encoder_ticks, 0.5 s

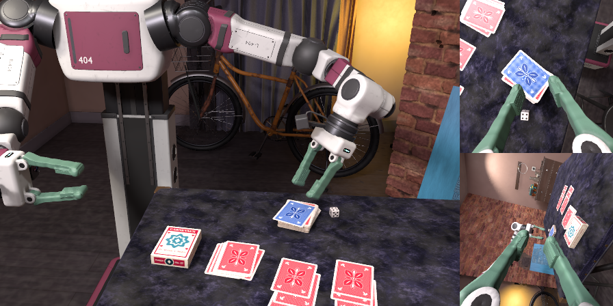R joints 42 -2 42 -86 79 -6, 514 80 150, -2 100 -1, -3 -1 -100, 26. L joints -8 76 66 -72 82 -90, 330 483 64, 16 -43 -89, -87 -49 8, 40. Torso joints 714. Camera 1128 398 481, -91 -9 -40, -9 100 0
2529,2031,2531,1069,2950,1981,26,1962,2911,2802,1226,2976,1018,40,714

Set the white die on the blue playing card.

2530,2030,2531,1069,2950,1981,26,2094,2903,2846,841,3060,955,40,713
